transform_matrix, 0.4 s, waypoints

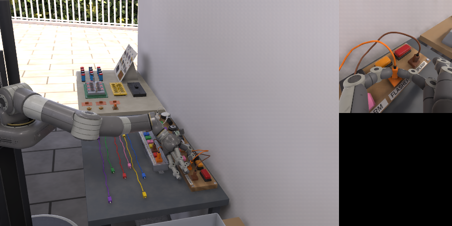R 814 172 61, 79 -19 -59, -25 -97 -3, 10, tips 0 -19 158, 30 102 172, 0 14 160, -30 102 172. Base. Camera 910 -1108 863, -15 91 -39, 98 19 6
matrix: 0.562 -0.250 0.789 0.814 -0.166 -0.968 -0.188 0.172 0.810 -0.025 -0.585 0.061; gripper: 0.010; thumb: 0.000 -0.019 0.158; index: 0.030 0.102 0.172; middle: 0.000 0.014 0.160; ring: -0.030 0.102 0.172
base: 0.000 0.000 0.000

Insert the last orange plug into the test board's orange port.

matrix: 0.594 -0.250 0.765 0.802 -0.157 -0.968 -0.195 0.175 0.789 -0.004 -0.614 0.058; gripper: 0.000; thumb: 0.000 -0.016 0.157; index: 0.030 0.104 0.171; middle: 0.000 0.010 0.158; ring: -0.030 0.103 0.171
